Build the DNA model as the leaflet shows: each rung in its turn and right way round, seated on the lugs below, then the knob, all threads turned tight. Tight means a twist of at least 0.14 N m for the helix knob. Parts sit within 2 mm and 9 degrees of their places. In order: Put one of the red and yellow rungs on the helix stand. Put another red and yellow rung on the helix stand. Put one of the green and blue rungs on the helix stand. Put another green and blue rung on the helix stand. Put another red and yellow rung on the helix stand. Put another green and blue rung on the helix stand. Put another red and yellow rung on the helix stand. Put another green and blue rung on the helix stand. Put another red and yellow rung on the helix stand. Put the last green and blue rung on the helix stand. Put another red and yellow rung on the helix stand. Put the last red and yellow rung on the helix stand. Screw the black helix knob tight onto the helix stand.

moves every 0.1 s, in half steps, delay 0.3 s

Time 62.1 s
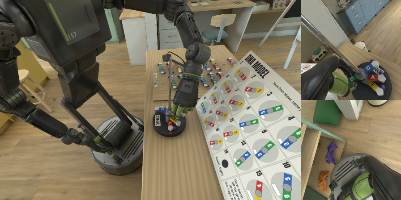C545 R419689354554547570513577437096t515488623i521606624m504606625r487607622l472604602e346587349 L516606336489599499535505594011t515465623i523439625m506440625r490457556l478458551e524538430

L502500504500488500500
L502498504500492500500
L502500501498502499500
L500500500498510499500
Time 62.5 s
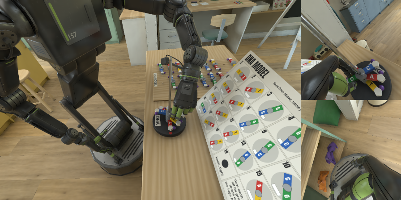C545 R419689354554547570513577437096t515488623i521606624m504606625r487607622l472604602e346587349 L516608336488599498527505596011t516465623i524439625m507440625r490457556l478458551e524539431

L500498500500510500500
hold
hold
hold
